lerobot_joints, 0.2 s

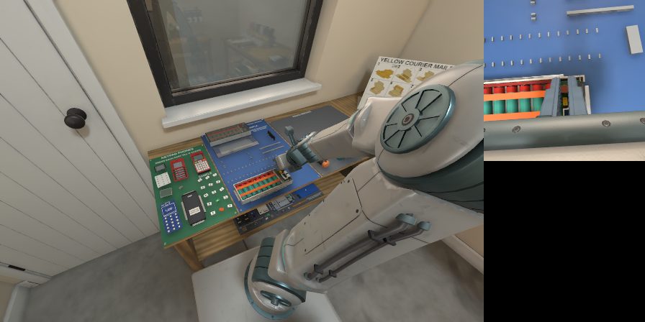R joints 132 13 94 141 29 18 -71, 385 -190 66, 53 4 -85, 8 -100 1, 9. Torso joints 356. Base. Camera -2 121 585, 64 -25 -72, -37 -93 0
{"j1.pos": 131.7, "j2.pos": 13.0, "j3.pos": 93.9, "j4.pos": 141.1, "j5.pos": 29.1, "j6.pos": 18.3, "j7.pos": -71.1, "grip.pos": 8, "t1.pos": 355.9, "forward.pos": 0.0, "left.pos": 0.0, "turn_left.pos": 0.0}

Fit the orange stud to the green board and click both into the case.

{"j1.pos": 129.2, "j2.pos": 13.4, "j3.pos": 91.6, "j4.pos": 141.4, "j5.pos": 29.0, "j6.pos": 17.4, "j7.pos": -71.2, "grip.pos": 0, "t1.pos": 356.0, "forward.pos": 0.0, "left.pos": 0.0, "turn_left.pos": 0.0}
